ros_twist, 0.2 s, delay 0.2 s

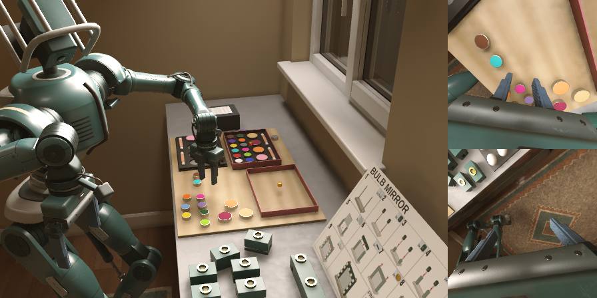R 321 -451 319, 0 0 -100, 0 -100 0, 110. L 400 194 68, -1 1 -100, 90 -44 -1, 42. Base. Camera 754 -1053 878, -20 86 -48, 98 21 -3

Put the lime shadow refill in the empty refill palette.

right_twist: {linear: {x: 0.000, y: 0.000, z: 0.000}, angular: {x: 0.00, y: 0.00, z: 0.00}}
right_gripper: {position: 0.110}
left_twist: {linear: {x: 0.041, y: -0.222, z: -0.001}, angular: {x: 0.02, y: -0.05, z: 0.01}}
left_gripper: {position: 0.042}
cmd_vel: {linear: {x: 0.000, y: 0.000}, angular: {z: 0.00}}
